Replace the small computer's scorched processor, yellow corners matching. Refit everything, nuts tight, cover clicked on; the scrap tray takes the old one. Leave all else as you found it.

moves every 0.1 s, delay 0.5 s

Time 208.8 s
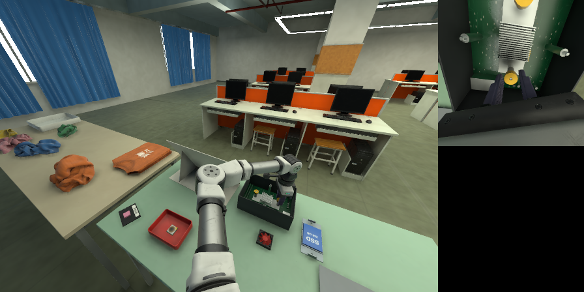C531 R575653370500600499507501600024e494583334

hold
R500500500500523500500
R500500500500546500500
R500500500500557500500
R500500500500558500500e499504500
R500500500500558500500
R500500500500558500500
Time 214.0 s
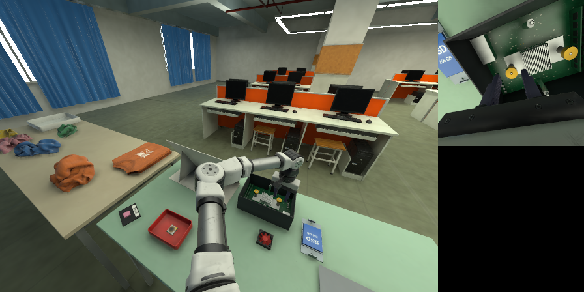C531 R575646370500600499419501558047e493580334

R469512455499459500500
R471521458499459500500
R477531465499459500500
R483538475499459500500
R490539486499461500500
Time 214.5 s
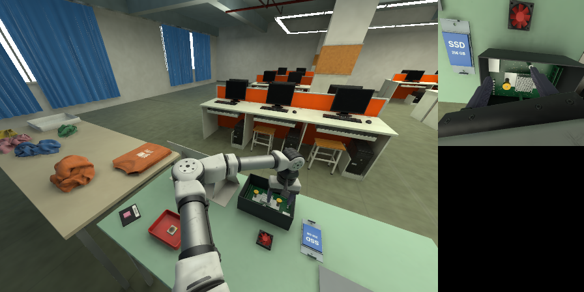C531 R564636353500600500400500509074e476574330

R496536493499463500500
R499526498499472499500
R500516500500481500500
R500507501500491500500
R500502499500497500500
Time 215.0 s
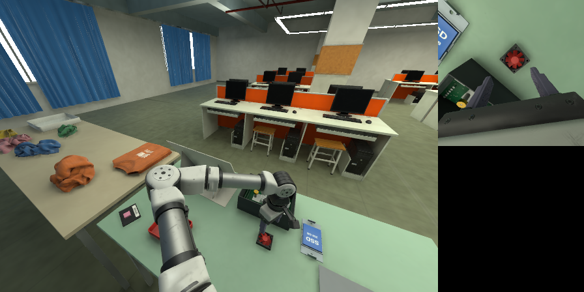C531 R551645335500600500416500446074e462577324

hold
hold
R500505501
R500510501
R499515500
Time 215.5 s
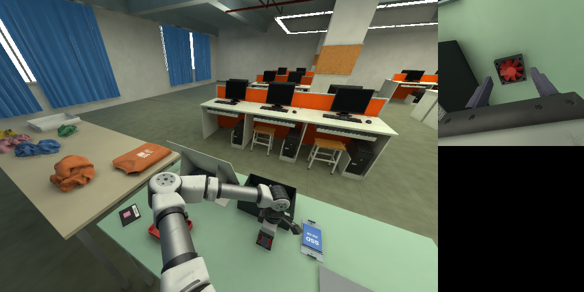C531 R550659332500600499453499412074e461583324

R499516500500500500493
R500514500
R501509500
hold
R500501500500500500493
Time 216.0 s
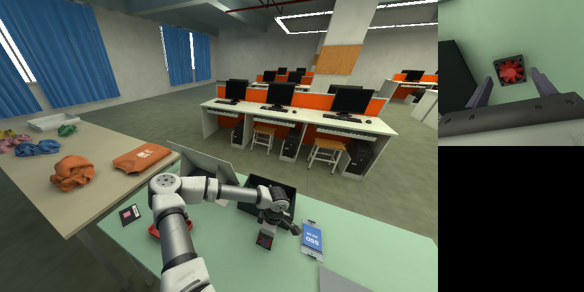C531 R550661332500600499453499412074e461584324

hold
R500500500500500500493
hold
R500500500500500500493
hold
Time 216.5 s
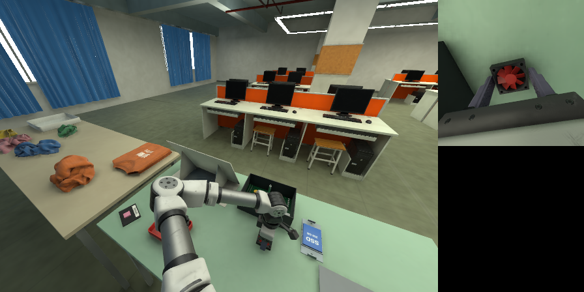C531 R550667332500600499453499412067e462587324

hold
R500496500
R500490500
R500481500e498493499
R500473502e497490499
R502463507
R504456513
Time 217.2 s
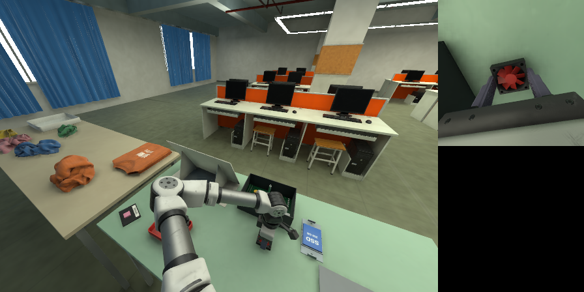C531 R550667332500600499453499412059e462587324

R506455520
R508457529
R511464537
R513471543
R514481547
